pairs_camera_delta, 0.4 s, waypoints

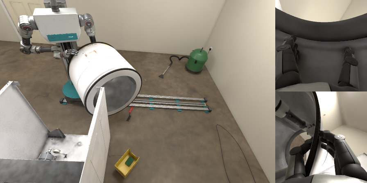R -636 -398 1476, 98 -3 -21, -20 -40 -90, 9, tips 0 -22 146, 23 -5 140, 0 5 145, -23 3 144. L -150 -229 1369, 54 36 -76, 83 -11 54, 126, tips 0 77 145, 23 -74 147, 0 -74 147, -23 -74 147. Base. Camera 1725, 8 -69 -72

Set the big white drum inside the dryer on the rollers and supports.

R: position x=-2 y=-5 z=-4 rotation rx=+0.0 ry=+0.4 rz=-0.6 grip=-9 thumb thumb_x=+0 thumb_y=+37 thumb_z=-20 index index_x=+0 index_y=-2 index_z=-1 middle middle_x=+0 middle_y=-15 middle_z=-8 ring ring_x=+0 ring_y=-13 ring_z=-7 | L: position x=-5 y=-10 z=-9 rotation rx=-0.4 ry=+0.5 rz=-0.7 thumb thumb_x=+0 thumb_y=+8 thumb_z=-5 ring ring_x=+0 ring_y=-37 ring_z=-26 | base forward=-15 left=-39 turn_left=-11.9
